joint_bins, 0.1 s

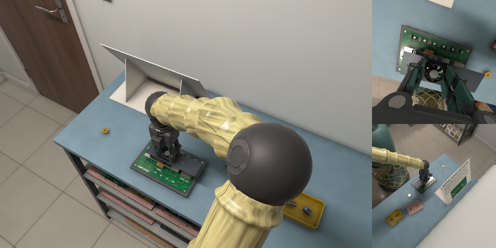R joints 147 18 30 112 -39 -53 63, 662 -97 111, -1 -1 -100, -30 -95 1, 44. Torso joints 524. Base. Camera 129 -306 997, 59 15 -79, 22 -98 -3

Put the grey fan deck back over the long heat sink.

127 127 128 127 128 129 128 88 128 128 128 128
